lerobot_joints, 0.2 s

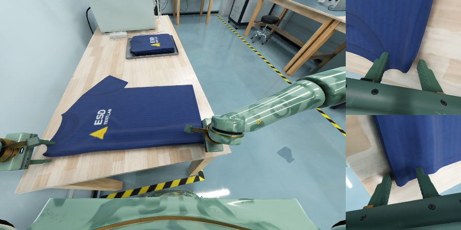R joints 104 34 -121 138 -154 88 -7, 366 -130 24, 28 3 -96, 96 7 28, 47. L joints 119 119 -125 128 -136 78 -92, 307 493 25, 27 2 -96, -96 -8 -27, 55. Torso joints 260. Base. Head 0 56. Camera 171 0 483, 57 0 -82, 0 -100 0
{"right_j1.pos": 103.5, "right_j2.pos": 34.4, "right_j3.pos": -120.7, "right_j4.pos": 138.4, "right_j5.pos": -153.7, "right_j6.pos": 87.5, "right_j7.pos": -7.2, "right_grip.pos": 43, "left_j1.pos": 119.0, "left_j2.pos": 119.1, "left_j3.pos": -125.0, "left_j4.pos": 128.3, "left_j5.pos": -136.2, "left_j6.pos": 77.6, "left_j7.pos": -92.1, "left_grip.pos": 50, "t1.pos": 259.7, "forward.pos": 0.0, "left.pos": 0.0, "turn_left.pos": 0.0, "pan.pos": 0.1, "tilt.pos": 55.5}

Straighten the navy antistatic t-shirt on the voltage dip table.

{"right_j1.pos": 103.6, "right_j2.pos": 34.4, "right_j3.pos": -120.8, "right_j4.pos": 138.4, "right_j5.pos": -153.6, "right_j6.pos": 87.6, "right_j7.pos": -7.4, "right_grip.pos": 50, "left_j1.pos": 119.0, "left_j2.pos": 119.0, "left_j3.pos": -124.9, "left_j4.pos": 128.2, "left_j5.pos": -136.1, "left_j6.pos": 77.7, "left_j7.pos": -92.1, "left_grip.pos": 50, "t1.pos": 259.7, "forward.pos": 0.0, "left.pos": 0.1, "turn_left.pos": 0.0, "pan.pos": 0.0, "tilt.pos": 55.5}
